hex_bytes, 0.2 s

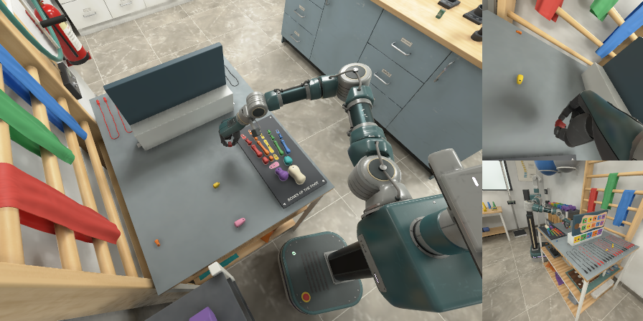R -64 818 532, -2 100 -4, -99 -3 -14, 4, tips 15 33 125, 15 61 126, 7 44 68, -10 41 61, -21 40 55. Base. Camera 1692, -2 88 48, 100 2 0

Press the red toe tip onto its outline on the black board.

6D86CC83281A8185C7FFF800800800800800800800800800800800800800800800800800800
